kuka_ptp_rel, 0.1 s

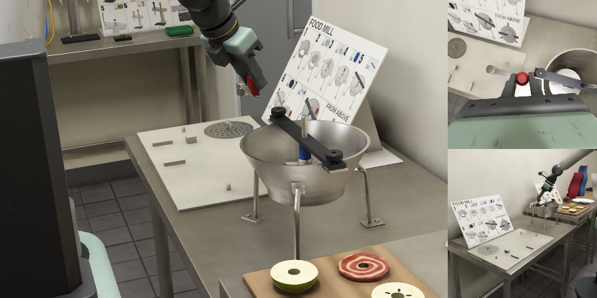R joints 25 16 -31 115 0 21 16, 345 -451 1044, 18 -49 -85, -93 -36 0, 26. Torso joints 522. Base. Camera -955 -29 1434, 90 -24 -36, -29 -96 -7

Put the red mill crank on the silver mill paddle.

PTP_REL {A1 2.66, A2 -2.20, A3 0.30, A4 1.15, A5 0.81, A6 0.47, A7 -3.54}
GRIP(1.4)
